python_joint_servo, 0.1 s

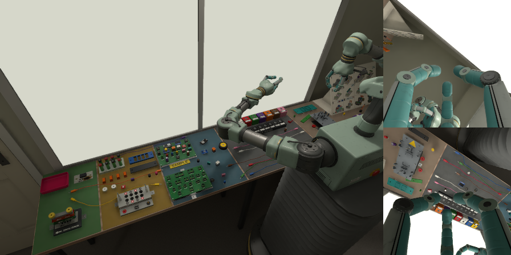R joints 121 50 -81 112 -115 144 102, 376 -250 428, 0 0 -100, 0 100 0, 26, tips 0 -21 147, 18 10 147, -18 10 147. L joints 80 33 -82 96 -4 7 -27, 604 -61 390, 36 -93 7, 87 36 34, 25, tips 0 21 146, 18 -10 146, -18 -10 146. Torso joints 428. Base. Camera -338 821 1099, 70 -25 -67, -35 -94 -2
right.servo_j([2.106, 0.876, -1.412, 1.956, -2.007, 2.520, 1.789])
right.gripper.move(0.026)
right.move_thumb(0.000, -0.021, 0.147)
right.move_index(0.018, 0.010, 0.147)
right.move_middle(-0.018, 0.010, 0.147)
left.servo_j([1.394, 0.578, -1.427, 1.682, -0.073, 0.129, -0.479])
left.gripper.move(0.025)
left.move_thumb(0.000, 0.021, 0.146)
left.move_index(0.018, -0.010, 0.146)
left.move_middle(-0.018, -0.010, 0.146)
torso.move(0.428)
base.move(0.000, 0.000, 0.000)

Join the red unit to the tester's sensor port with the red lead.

right.move_thumb(0.000, -0.022, 0.146)
right.move_index(0.018, 0.010, 0.146)
right.move_middle(-0.018, 0.010, 0.146)
left.servo_j([1.284, 0.600, -1.351, 1.775, 0.149, -0.198, -0.250])
left.gripper.move(0.026)
left.move_thumb(0.000, 0.021, 0.147)
left.move_index(0.019, -0.010, 0.147)
left.move_middle(-0.019, -0.010, 0.147)
